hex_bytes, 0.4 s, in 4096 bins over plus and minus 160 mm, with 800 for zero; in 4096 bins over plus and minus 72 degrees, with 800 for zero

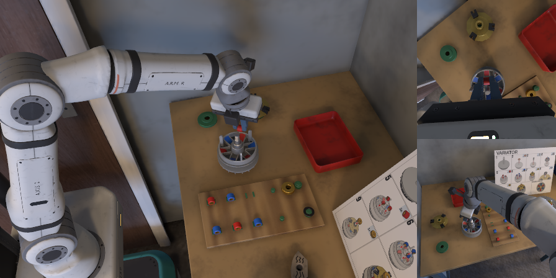R 18 710 614, 8 97 21, 93 0 -36, 13. Camera 829, -7 78 63, 100 9 0

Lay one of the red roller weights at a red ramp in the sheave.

7D08028C3800800800FFF
